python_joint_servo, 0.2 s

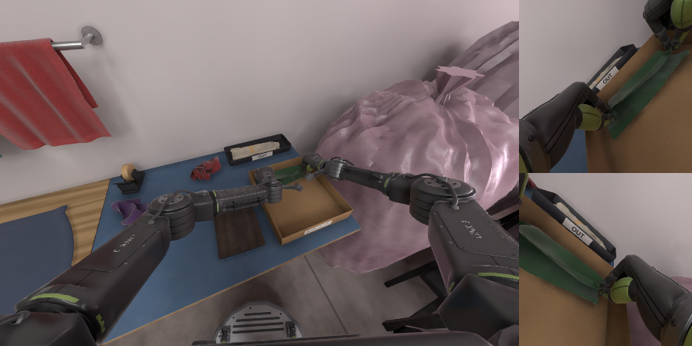R joints 71 36 -104 57 29 -4 60, 691 -250 826, 35 8 -93, 87 34 36, 0, tips 12 41 125, 17 50 125, 6 45 63, -10 43 56, -22 42 51. L joints 62 -2 -94 60 5 -66 90, 617 -62 828, 35 8 -93, -93 -2 -36, 0, tips 18 -39 125, 17 -51 126, 6 -45 63, -10 -43 56, -22 -42 51. Torso joints 453. Base. Head -3 46. Camera 105 -6 1423, 69 -3 -72, -5 -100 0
right.servo_j([1.237, 0.637, -1.818, 0.999, 0.512, -0.075, 1.045])
right.gripper.move(0.000)
right.move_thumb(0.012, 0.041, 0.125)
right.move_index(0.017, 0.050, 0.125)
right.move_middle(0.006, 0.045, 0.063)
right.move_ring(-0.010, 0.043, 0.056)
right.move_little(-0.022, 0.042, 0.051)
left.servo_j([1.087, -0.039, -1.647, 1.050, 0.088, -1.158, 1.578])
left.gripper.move(0.000)
left.move_thumb(0.018, -0.039, 0.125)
left.move_index(0.017, -0.051, 0.126)
left.move_middle(0.006, -0.045, 0.063)
left.move_ring(-0.010, -0.043, 0.056)
left.move_little(-0.022, -0.042, 0.051)
torso.move(0.453)
base.move(0.000, 0.000, 0.000)
head.move(-0.050, 0.804)

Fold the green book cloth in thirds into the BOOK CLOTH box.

right.servo_j([1.191, 0.656, -1.741, 1.024, 0.470, -0.102, 1.029])
right.move_thumb(0.017, 0.063, 0.116)
right.move_index(0.021, 0.029, 0.116)
right.move_little(-0.021, 0.042, 0.051)
left.servo_j([1.079, -0.037, -1.651, 1.059, 0.079, -1.161, 1.585])
left.move_thumb(0.017, -0.063, 0.115)
left.move_index(0.021, -0.030, 0.116)
left.move_ring(-0.010, -0.044, 0.056)
head.move(-0.052, 0.804)
